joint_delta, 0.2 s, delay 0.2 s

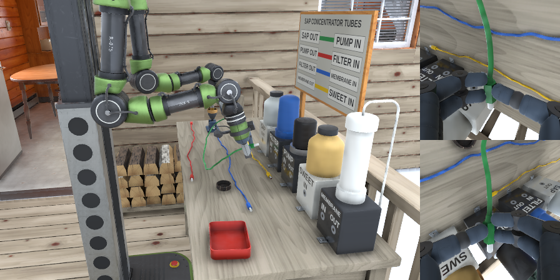R joints 1 -17 119 -8 -86 -77, 437 -168 193, 38 51 -77, 2 83 56, 4, tips 0 -11 127, 12 10 131, -12 11 131. L joints 24 -7 103 -5 -80 -106, 453 315 142, 27 -47 -84, 3 88 -48, 4, tips 0 10 126, 12 -11 131, -12 -11 131. Torso joints 797. Base. Camera 183 -1171 621, 11 93 -36, 99 -13 -2

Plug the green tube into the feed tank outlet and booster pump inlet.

R459636246575570442496t500513491i500488493m500486491 L418588320521538517496t500487491i500514491m500515490 B500500500
